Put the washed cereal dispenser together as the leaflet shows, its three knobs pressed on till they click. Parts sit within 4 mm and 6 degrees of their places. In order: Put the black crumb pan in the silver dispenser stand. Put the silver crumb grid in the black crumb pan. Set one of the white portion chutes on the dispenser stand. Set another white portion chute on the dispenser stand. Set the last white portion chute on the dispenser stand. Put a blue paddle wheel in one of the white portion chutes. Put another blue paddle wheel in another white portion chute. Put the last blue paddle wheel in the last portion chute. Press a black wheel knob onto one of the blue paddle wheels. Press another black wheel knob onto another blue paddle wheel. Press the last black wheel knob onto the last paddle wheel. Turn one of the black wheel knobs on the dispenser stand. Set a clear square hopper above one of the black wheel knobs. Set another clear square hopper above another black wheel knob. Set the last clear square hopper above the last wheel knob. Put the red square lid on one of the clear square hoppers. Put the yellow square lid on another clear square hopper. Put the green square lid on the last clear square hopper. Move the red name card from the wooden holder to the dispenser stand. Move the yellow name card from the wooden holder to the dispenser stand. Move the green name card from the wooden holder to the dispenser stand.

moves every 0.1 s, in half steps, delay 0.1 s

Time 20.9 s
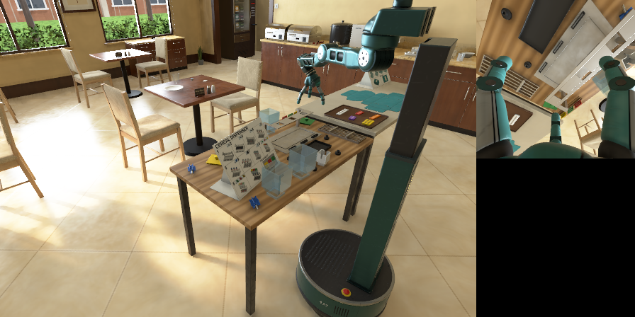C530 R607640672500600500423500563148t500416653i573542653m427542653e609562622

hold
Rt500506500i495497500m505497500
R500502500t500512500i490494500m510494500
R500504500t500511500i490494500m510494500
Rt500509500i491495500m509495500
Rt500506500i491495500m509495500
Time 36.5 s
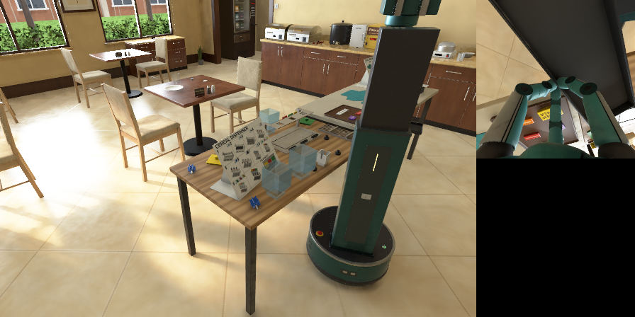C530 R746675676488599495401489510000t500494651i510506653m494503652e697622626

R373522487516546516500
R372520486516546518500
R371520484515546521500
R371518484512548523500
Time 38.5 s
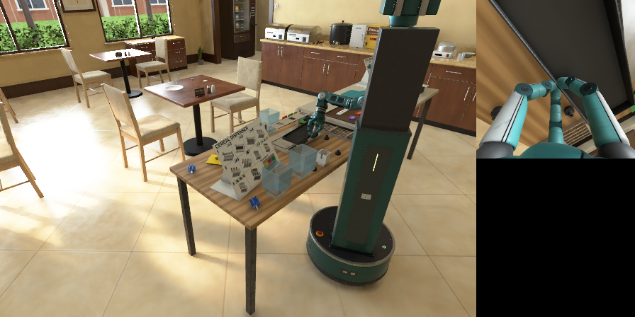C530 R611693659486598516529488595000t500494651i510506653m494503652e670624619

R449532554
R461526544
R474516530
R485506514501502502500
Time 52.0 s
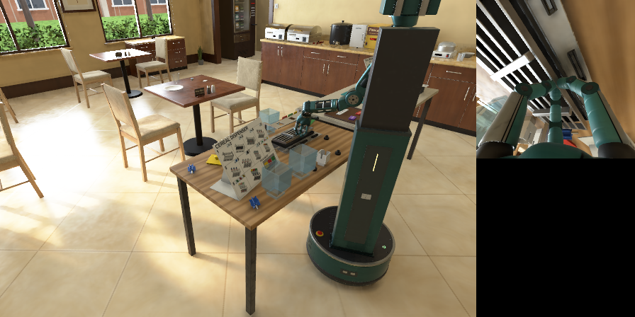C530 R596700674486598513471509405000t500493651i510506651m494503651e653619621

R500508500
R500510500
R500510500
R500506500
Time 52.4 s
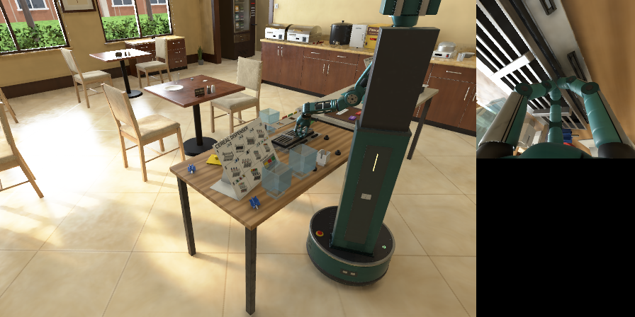C530 R596702674486598513471509405000t500494651i510506651m494503651e652619621

R500498500
hold
hold
hold
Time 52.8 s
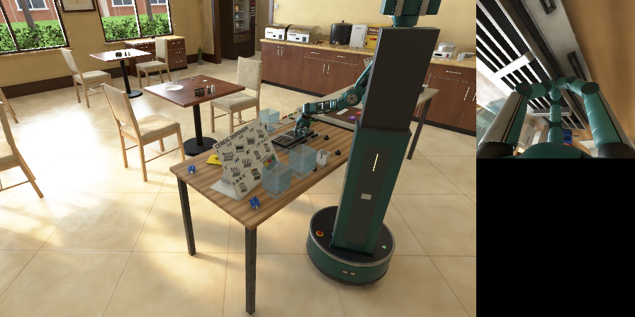C530 R596703674486598513471509405000t500494651i510506651m494503651e651619622

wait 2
R502498499t500521486
R503500498t500517489i476486483m522487482
R502500496t500505496i488493493m509495493
R504500495t500495500i499499500m497502500
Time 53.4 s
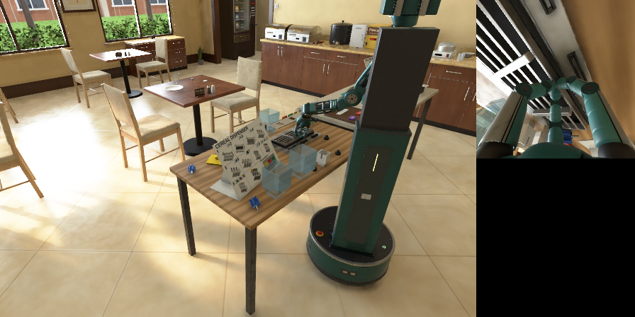C530 R596703674486598513471509405000t500493651i510506651m494503652e652619621

R504498495t500494501i501501501m494503501
R503496498t500494501m494503501
R503492498t500496501m496502501
R503486498i501500501m498501500
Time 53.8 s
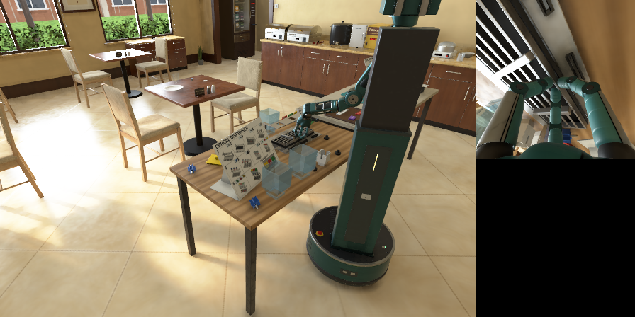C530 R597702673486598514471509405011t500486652i512507652m488507653e653619621

R501480497t500501500m500500499
R502478496m501499500
R501480497i499500499
R502486499
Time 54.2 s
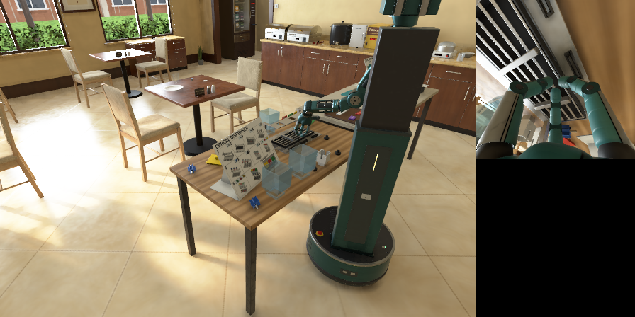C530 R598698672486598514471509405011t500486652i512507653m488507653e655621619

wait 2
R500500500
hold
R501498497t500497500i503502500m498501499
R507488491t500492500i508504500m493504499
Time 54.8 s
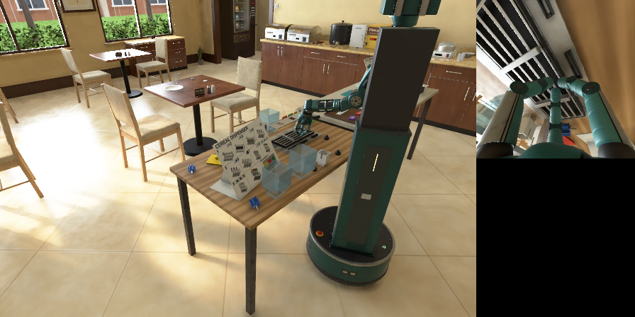C530 R598696672486598514471509405010t500487652i511507652m488507653e656621619

R515478479t500490500i509505500m491505500
R521464450500500496500
R525458422499498494500
R521466396496494493500m498501500
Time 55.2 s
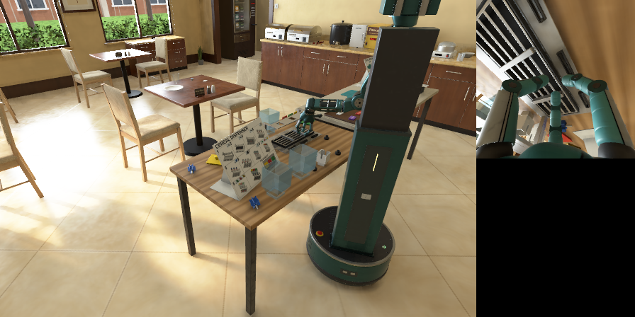C530 R600692667487598514471510405028t500477652i519511652m481511652e661623615

R516480379492494491500
R513488373490492492500
R514488375487492494500
R519478376486492492500
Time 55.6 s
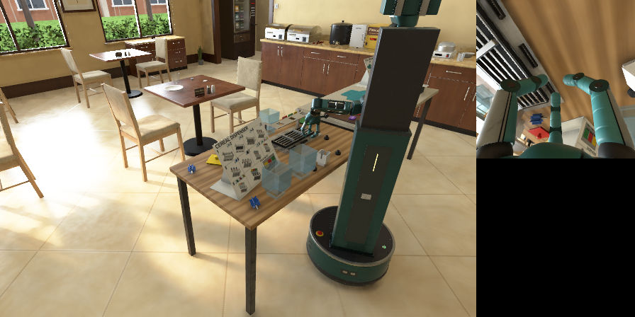C530 R604686641492599510476507403031t500476652i521512652m479512652e669625607

R521470380489492493500
R519474388492492491500
R516486402495494491500
R510510431496496493500
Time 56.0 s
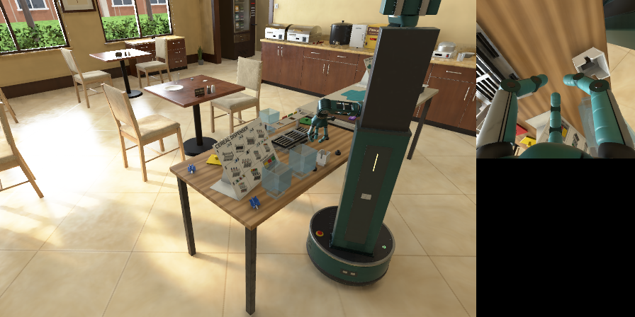C530 R609681615497600503482502402032t500476652i521512652m479512652e673626604

R506530459
R500536481
R500532496497500499500
R500522500
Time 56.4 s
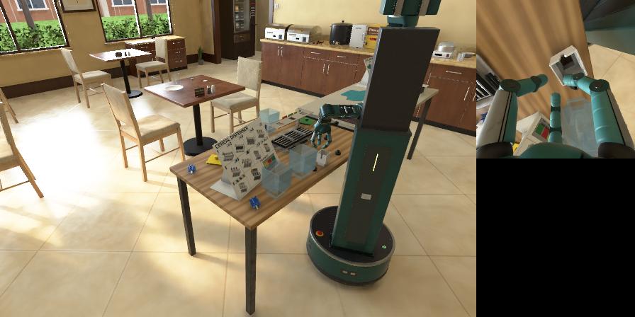C530 R610685605500600501483501401032t500476652i521512652m479512652e671625602

hold
R500502500
hold
hold
hold
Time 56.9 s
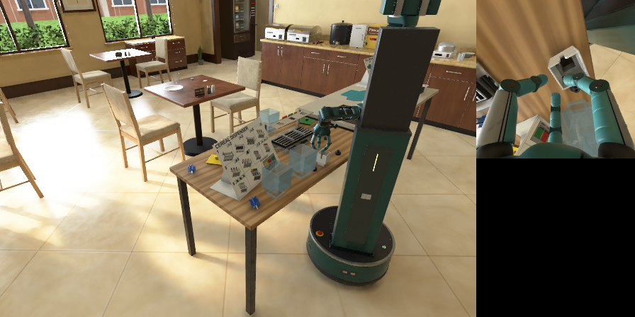C530 R610688605500600500483500401032t500476652i521512652m479512652e671625602

R501506502500498500500t500505500i496498500m504498500
R501516502
R501526502t500505500m504498500
R500530500t500505500i496498500m504498500
R500526500t500505500i496498500m504498500
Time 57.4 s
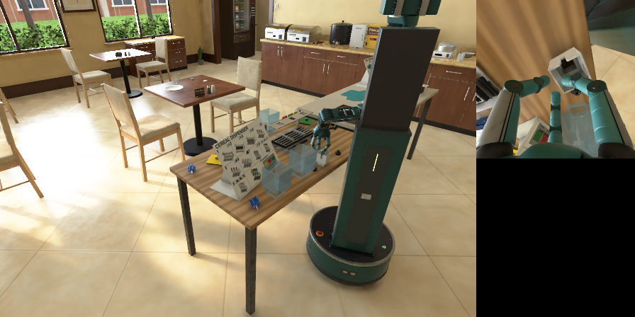C530 R610692605500600500484500401023t500481652i517510652m482510652e671625603

R500520500t500505500i496498500m504498500
Rt500505500i496498500m504497500
Rt500505500i496498500m504497500
Rt500505500i496498500m505497500
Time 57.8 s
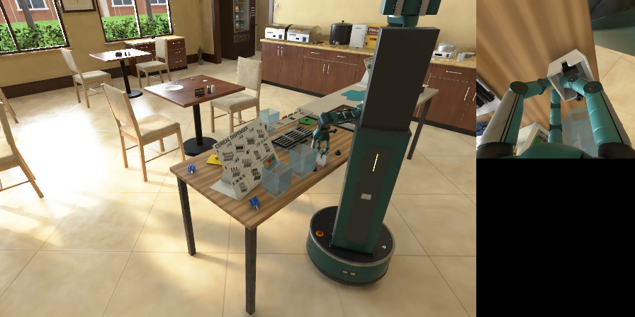C530 R610696605500600500484500401012t500487653i513508652m487508653e671625602

Rt500505500i496498500m505497500
Rt500506500i499500500m505497500
Rt500500499m505497500
Rt500506497i492495496m507496496
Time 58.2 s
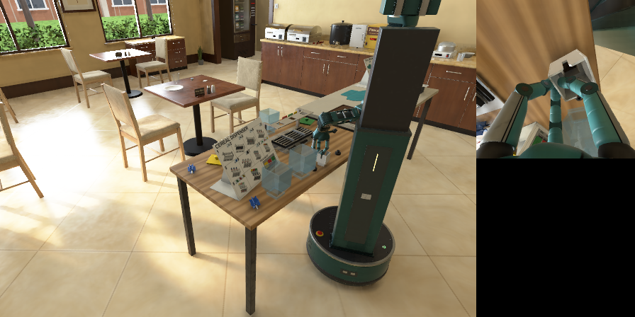C530 R610696605500600500484500401004t500492654i511506653m492505653e671625602

Rt500515491i480489488m517490487
R500498500t500523485i472484478m526485477
R500484500t500524484i470483476m528484475
R500470500500502500500
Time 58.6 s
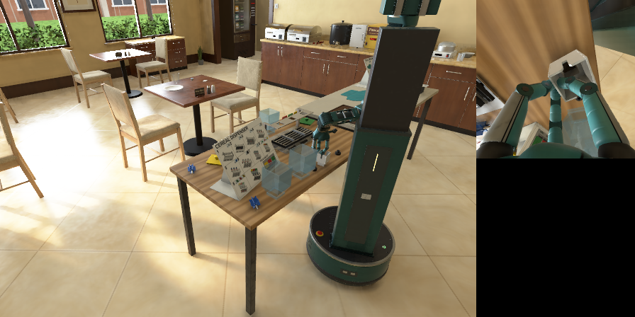C530 R610696605500600500484500401000t500494652i509505652m494503652e671625602

R498464504500510504500m527484477
R495468508498522508500
R492482514497540514500
R491494520495554519500
